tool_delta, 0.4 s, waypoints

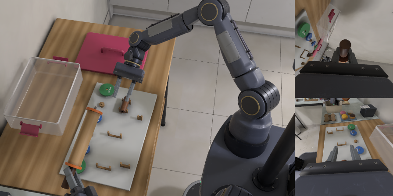R -94 1167 837, -32 50 -80, -94 -8 32, 40. L -239 1118 503, -47 -7 88, -35 -90 -26, 25. Base. Camera 1303, 0 81 58, 100 0 0

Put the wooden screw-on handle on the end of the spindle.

R424492503504460489500 L500501500499500499475 B500500500
